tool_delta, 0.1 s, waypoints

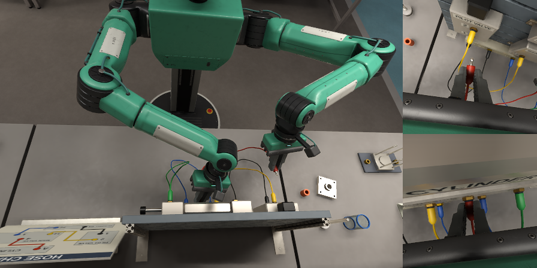R 91 753 129, -23 87 -44, -96 -27 -3, 13. L 313 641 220, 8 91 -41, -98 0 -20, 13. Base. Camera 939, 11 89 44, 99 -13 0

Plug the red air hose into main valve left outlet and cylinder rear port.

R497499499501501500487 L499500499501501499487
